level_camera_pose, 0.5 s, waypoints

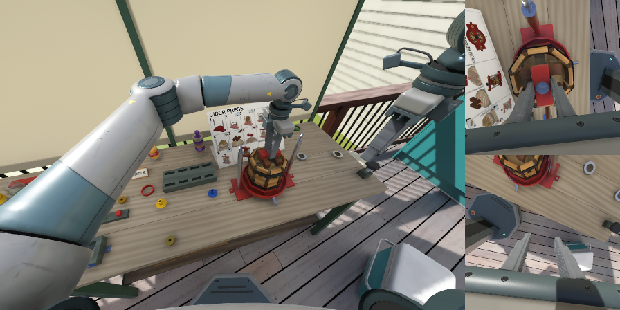R 371 289 288, -1 100 0, 86 0 51, 49. L 148 439 437, 0 100 0, 28 0 -96, 34. Base. Head -1 46. Camera 665, 0 72 69, 100 0 0
R593572322499600500586500551049 L537610359500600500528500404034 B500500500 E500500

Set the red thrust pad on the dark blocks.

L537610359500600500528500404048
